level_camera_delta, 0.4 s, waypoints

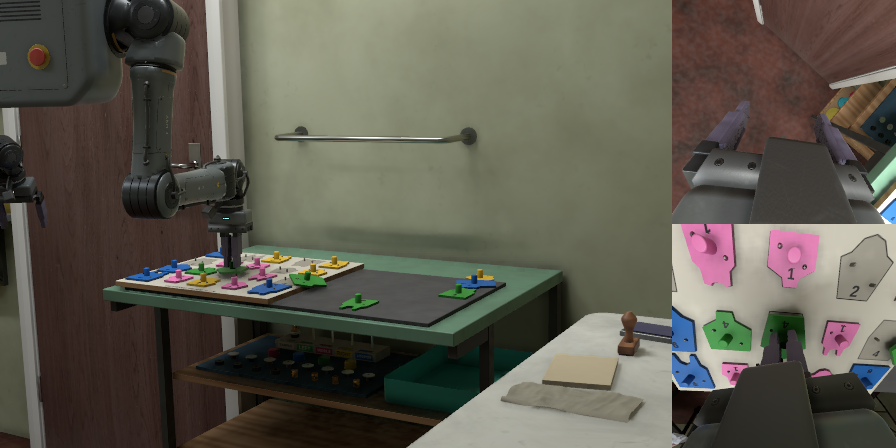R -259 449 2282, 0 100 0, 96 0 -27, 12. L -817 372 2509, 1 91 42, 100 0 -3, 94. Base. Camera 503, 0 16 99, 100 3 0

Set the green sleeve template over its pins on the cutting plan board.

R500509499500500500488 B500500500
